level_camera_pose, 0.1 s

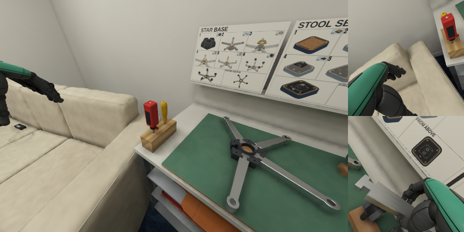R 713 285 241, 4 97 24, 12 -25 96, 24, tips 15 27 124, 24 66 125, 7 66 125, -10 42 56, -22 41 51. L -363 146 265, 1 100 0, -20 0 -98, 96, tips 15 12 123, 21 -106 124, 4 -106 125, -13 -107 122, -28 -104 102. Base. Head 0 20. Camera 431, 0 54 84, 100 0 0
R678571310504597524512475596024t500500500i500500500m500500500r500500500l500500500 L409537316501600500480500402096t500500500i500500500m500500500r500500500l500500500 B500500500 E500500

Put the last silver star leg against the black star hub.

R671571312500597524495476597010t502520494i499490497m499492497
